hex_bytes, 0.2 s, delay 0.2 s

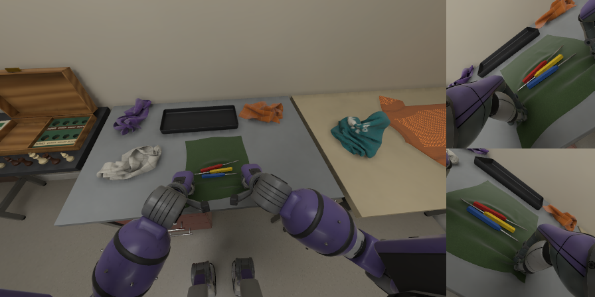R 83 526 208, 0 100 -3, -8 3 100, 0, tips 15 42 125, 23 52 126, 4 49 126, -13 47 121. L -115 525 182, 0 100 -2, 8 -2 -100, 0, tips 15 -44 125, 21 -51 126, 6 -46 125, -13 -47 122. Base. Head -5 55. Camera 1341, 0 82 58, 100 0 0

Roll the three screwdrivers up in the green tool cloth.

800800800800800800FFF8008008008008008008008008008008008008038057F080B801800FFF800800800800800800800800800800800800800800800800800
